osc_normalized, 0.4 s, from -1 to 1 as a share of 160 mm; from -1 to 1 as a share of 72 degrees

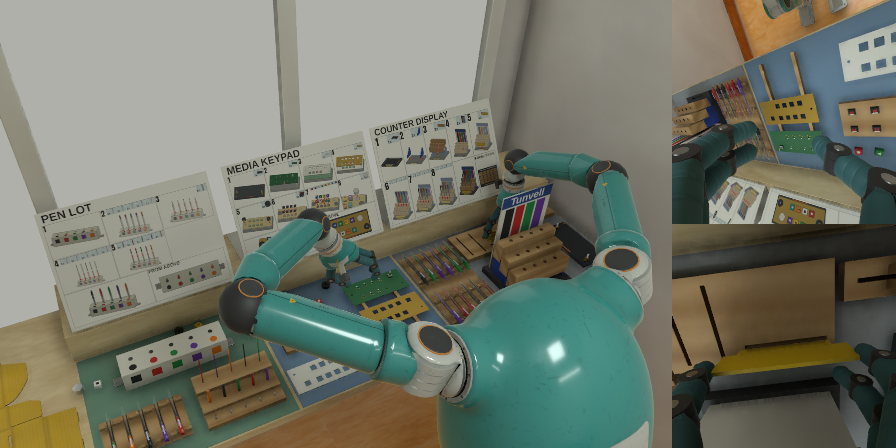R 567 -426 65, -5 -2 -100, -7 -100 2, 118, tips 0 -73 146, 12 71 145, -12 53 148. L 421 160 235, 1 -50 -86, 34 82 -47, 50, tips 0 34 145, 12 -33 147, -12 -32 146. Base. Camera -508 685 1259, 70 -35 -63, -44 -90 0

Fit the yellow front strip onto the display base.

[0.000, 0.354, 0.171, -0.002, 0.005, 0.001, -0.63, 0.000, 0.000, 0.000, 0.000, 0.000, 0.000, 0.000, 0.000, 0.000, 0.000, 0.000, 0.000, 0.000, 0.000, 0.000, 0.21, 0.000, 0.000, 0.000, 0.000, 0.000, 0.000, 0.000, 0.000, 0.000, 0.000, 0.000, 0.000]
